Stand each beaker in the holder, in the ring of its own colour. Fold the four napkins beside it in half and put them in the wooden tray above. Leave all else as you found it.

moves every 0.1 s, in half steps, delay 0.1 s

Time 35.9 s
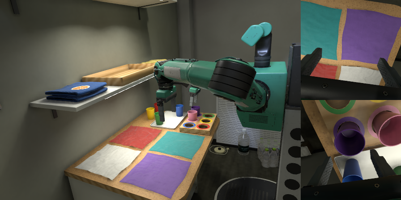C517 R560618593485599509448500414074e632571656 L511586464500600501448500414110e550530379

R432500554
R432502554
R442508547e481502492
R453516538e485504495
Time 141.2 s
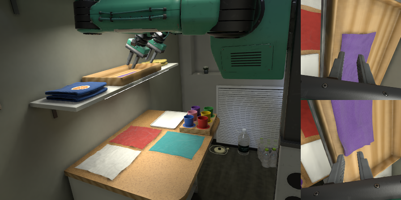C517 R491531555451583527427445540025e600488585 L469530514451583527427444540025e456478415

hold
R506496491500500500503 L506498491500500500503
R513494487498500497508 L512496488501500497508
R525492483498500492500 L522492482498502492500
R535490476497502490506 L532490476494502490506e499490494
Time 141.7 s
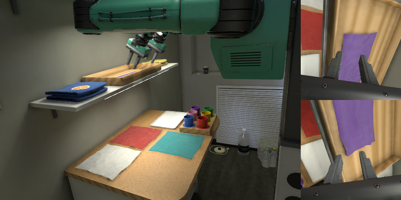C517 R493531553453584526426446541033e601488585 L470530512453584527426446540033e455478414

R546488467493502488500e505484501 L542488470493502488500e501490497
R556488461491502485504 L553488463491502485504e498494492
R562492460490502480500 L558490460489502481500
R563496457489500478500 L561494458488500479500
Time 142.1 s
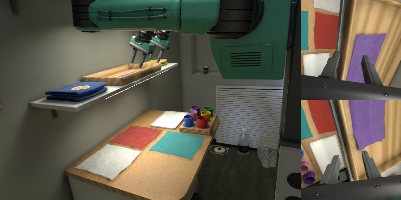C517 R505529546463591521421458545043e603485585 L482528505464591521421458545043e455476413

R563500457488500477500 L561502458489500478500
R564502459486502478500 L564506459488502477500
R566504458486502478500 L564508459486502478500
R566508458488502477500 L564506459486500478500
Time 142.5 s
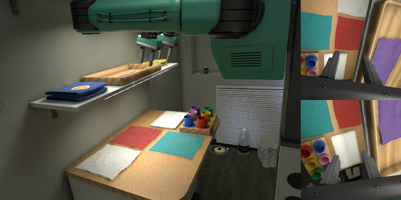C517 R517529539477596513417473548043e606484585 L493529498477596514417473548043e455479412

R564508459488502477500e505496501 L564508459486500478500
R560506461486500478500 L560508461486502478500
R554504465489500481500 L552506466489502481500
R543504471491500485500 L542504472492500484500e500508500
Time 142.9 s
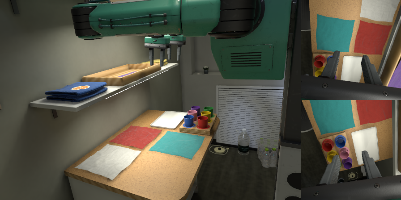C517 R530531531492600504414491550043e608484585 L506531490492600504414491551043e455483413

R530502480494500487500 L530502480495500489500e499508498
R517500485 L518500487496500493500e501504502
R508500490498502497500 Le502504503
Re500496500 L502498496
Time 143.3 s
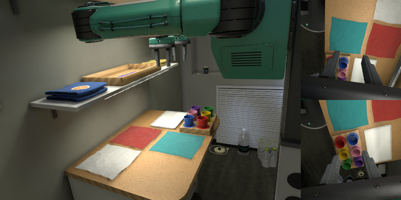C517 R535532527499600501414499551043e608485585 L511532487500600500414499551043e455483413

R502498499500500500500
R501498497
hold
hold
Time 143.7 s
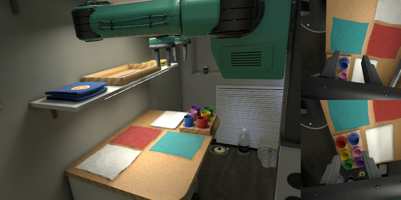C517 R536532527500600500414500551043e608483586 L512531487500600500414499551043e455483413

hold
R498498497
hold
hold
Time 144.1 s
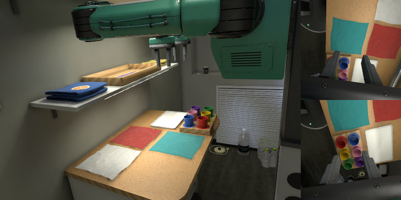C517 R535532527500600500414500551043e608483585 L511531487500600500414500551043e455483413

hold
R502500496 L502500496
R502506496e497510499 L502506496e500516500
R501512497e498520501 L501514497e501522502
R501520497e498526501 L501522497e500526500
R501526497e497528499 L501526497e499530498
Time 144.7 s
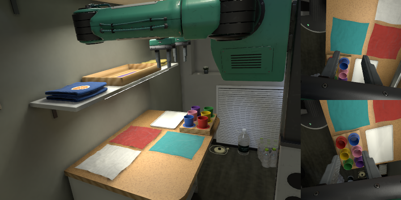C517 R535535527500600500414500551043e608487586 L511534487500600500414499551043e455486413

R501534497e497538499 L501536495e499540498
R501540497e497544499 L500540496e499544498
R500548496e497544499 L501546497e499546498
R502548496e497546499 L501548497e500548500
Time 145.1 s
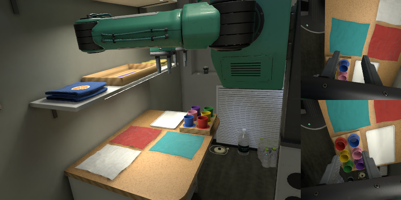C517 R535543527500600500414500551043e608495586 L511542487500600500414500551043e455495413

R501538497e497540499 L501540497e500542500
R501536497e497540499 L501538497e500542500
R501538497e497544499 L501538497e500544500
R501542497e497546499 L501542497e500546500
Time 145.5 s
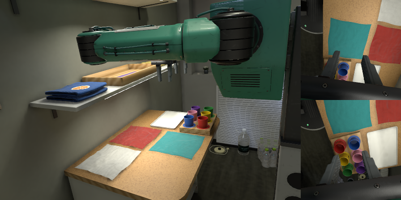C517 R535552527500600500414500551043e608504586 L511552487500600500414500551043e455504413

R501544497e497546499 L501544497e500546500
R501544497e497546499 L501544497e499546498
R502542496e497546499 L501542497e499546498
R502540496e497544499 L502540496e499544498
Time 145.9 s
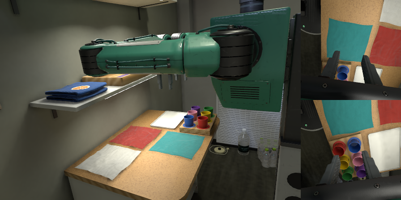C517 R535562528500600500414500551043e608514586 L511561487500600500414500551043e455514413

R501536497e497540499 L502538496e500542500
R501540497e497542499 L501540497e500544500
R501540497e497544499 L501540497e499544498
R501542497e497546499 L501542497e499546498
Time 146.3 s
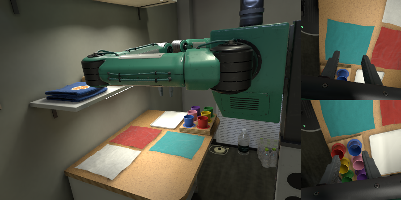C517 R535571527500600500414500551043e608523586 L512570487500600500414499551043e455523413

R501544497e497546499 L501544497e499548498
R500546496e497548499 L501546497e499548498
R500546496e497548499 L501546497e499548498
R501544497e497548499 L501544497e499548498
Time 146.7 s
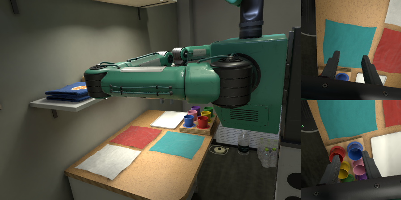C517 R535581527500600500414500551043e608533586 L512580487500600500414500551043e455533413

R501544497e498548501 L501544497e499550498
R501536497e498540501 L501538497e501540497
R501536497e498540501 L501536497e501538497
R501540497e498544501 L501540497e501544497
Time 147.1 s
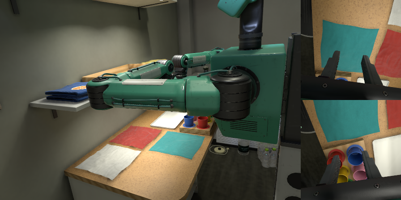C517 R535590527500600500414500551043e608542586 L511589487500600500414500551043e455541413

R501544497e498548501 L501544497e501550497
R501544497e499546498 L501546497e499552498
R501546497e499546498 L501546497e499552498
R501544497e498548501 L501544497e501546497
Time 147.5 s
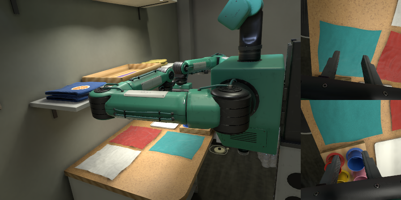C517 R535600527500600500414500551043e608552586 L511599487500600500414500551043e455552413

R501544497e498548501 L501544497e501544497
R502544496e498548501 L501544497e501546497
R501542497e498548501 L501544497e500550500
R501536497e499540498 L501536497e499544498
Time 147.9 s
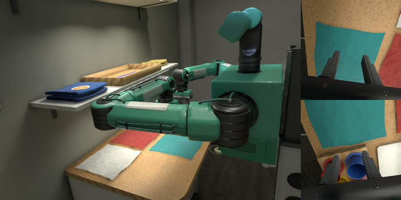C517 R535610527500600500414500551043e608562586 L511609487500600500414499551043e455561413

R501532497e497536499 L501532497e500538500
R501524497e497534499 L501524497e500532500
R501516497e497526499 L501518497e500524500
R501510497 L503510498
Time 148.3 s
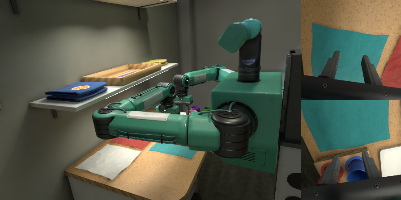C517 R535616527500600500414500551043e608568585 L511615487500600500414499551043e455568413

hold
L501502497
hold
hold
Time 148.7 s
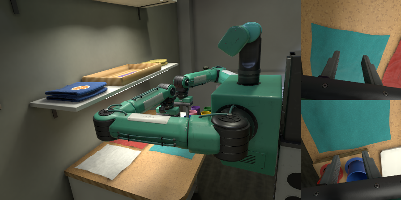C517 R535617527500600500414500551043e608569585 L512616487500600500414499551043e455568413

hold
R501504497 L501504497
R501510497 L501510497
R501518497 L501518497
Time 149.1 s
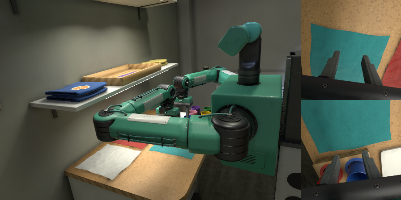C517 R535618527500600500414500551043e608569586 L511618487500600500414500551043e455569413

R502528499 L501528497
R502536499 L501536497
R502540499 L503540498
R501542497 L502542499
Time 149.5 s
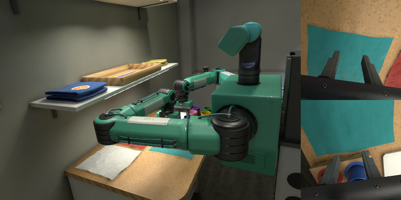C517 R535627527500600500414500551043e608573586 L512626487500600500414500551043e455573413

R501542497 L501544497
R502544496 L501544497
R501542497 L501540497
R502538499 L501538497
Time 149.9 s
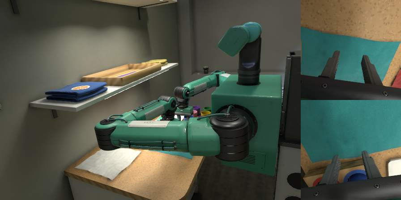C517 R535635527500600500414500551043e608577585 L512634487500600500414500551043e455579413

R502532499498500501500 L501532497500500500500
R501522497 L501522497
R501512497500500500500 L502514499
R501504497
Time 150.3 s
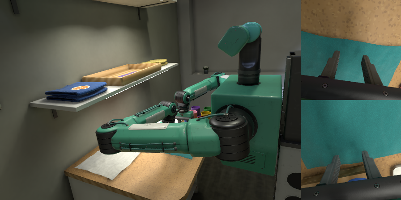C517 R536641527500600500414500551043e609580585 L512640487500600500414500551043e455582413

R501500497 L501500497
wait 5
R500498500 L500500500
hold
hold
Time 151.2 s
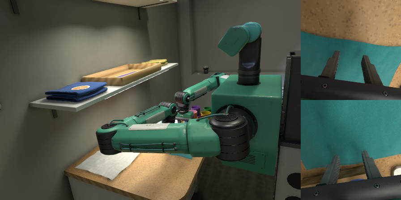C517 R536641528500600500414500551043e609580585 L512640487500600500414500551043e455582413

hold
R501502497 L501500497
R499506498 L501506497
R497512499500498500500 L499512498
R497518499 L499518498500498500500
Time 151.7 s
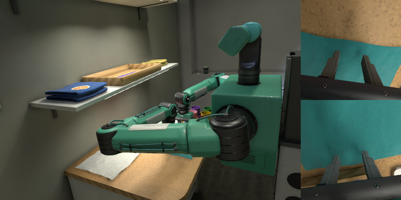C517 R535643528500600500414500550043e609580585 L511642487500600500414500551043e455583413

R497520499500498500500e492504498 L499520498
R497520499502498499500 L501520497500498500500
R497514499 L501514497500498500500
R499508498500498500500 L499508498
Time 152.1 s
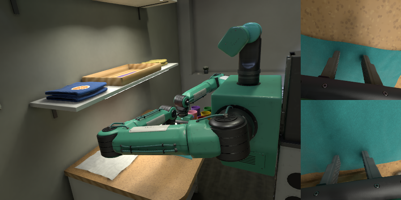C517 R534647528500600500413500549043e607581585 L511646487500600500413500549043e456586413

L499504498
L501500497
hold
hold
hold
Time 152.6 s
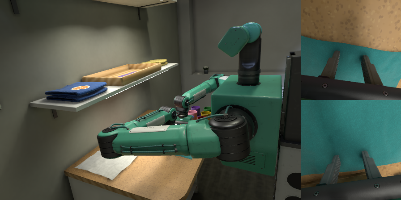C517 R534647528500600500413500549043e607582585 L511646487500600500413500549043e456586413

R499500498 L501500497
R499502498 L501502497
R502504499 L501504497
R502504499 L500506500
R501504497
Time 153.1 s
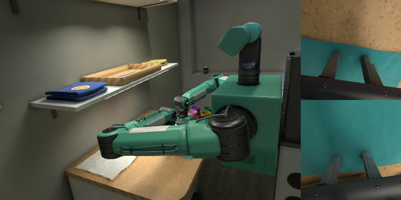C517 R534648528500600500413500549043e608582585 L511647487500600500413500549043e456587413

L502506499
hold
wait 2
R502504499500500500496 L502504499501500497497
hold
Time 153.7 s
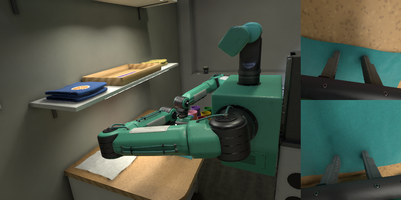C517 R534648528500600500413499549040e608582585 L511647487500600500413500549041e456587413

hold
R501502497 L501504497500500500500
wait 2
L502504499499500498497
L502504499499500498490
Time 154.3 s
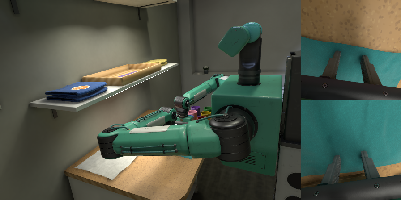C517 R534648528500600500413499549040e608582585 L511647487500600500413500549040e456587413

R502504499
L504504495500500500509
hold
R502502499
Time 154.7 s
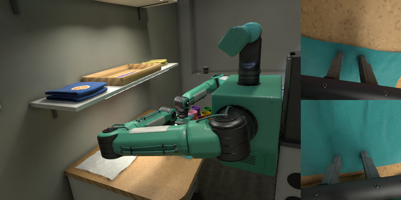C517 R534648528499600500413499549040e608582585 L511647487499600500413499549039e456587413

R501502497499500498495 L501504497499500498496
hold
R501504497
hold
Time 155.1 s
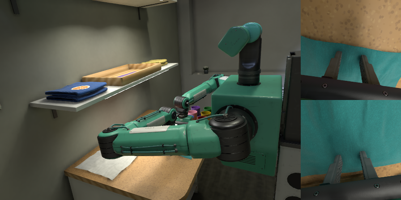C517 R534648528500600500413500549035e608582585 L511647487500600500413500549036e456587413

R502502499500500500496 L501504497500500500495
hold
R502504496
hold
